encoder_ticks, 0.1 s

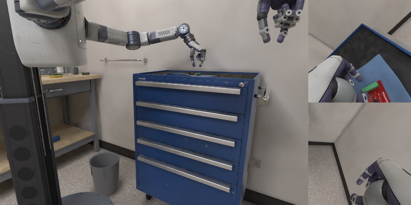R joints 86 54 -68 84 -116 78 -154, 665 -371 1111, 0 -9 -100, 100 -2 0, 11, tips 15 28 125, 15 65 126, 6 44 74, -10 40 66, -22 39 59. L joints 80 35 -68 59 94 -67 -32, 714 221 1026, 1 0 -100, -63 77 0, 13, tips 15 -27 124, 15 -67 125, 7 -43 74, -10 -40 65, -22 -39 59. Torso joints 712. Base. Camera 282 -797 1057, 17 96 -23, 99 -17 0
3028,2667,1277,3001,727,2934,300,11,15,28,125,15,65,126,6,44,74,-10,40,66,-22,39,59,2964,2451,1272,2721,3113,1282,1685,13,15,-27,124,15,-67,125,7,-43,74,-10,-40,65,-22,-39,59,712,0,0,2048

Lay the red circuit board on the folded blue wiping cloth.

3028,2667,1277,3002,727,2936,301,12,15,27,124,14,65,125,6,44,74,-10,40,66,-22,39,59,2972,2541,1284,2858,3120,1252,1747,13,15,-27,124,15,-67,125,7,-43,74,-10,-40,65,-21,-39,60,712,0,0,2048
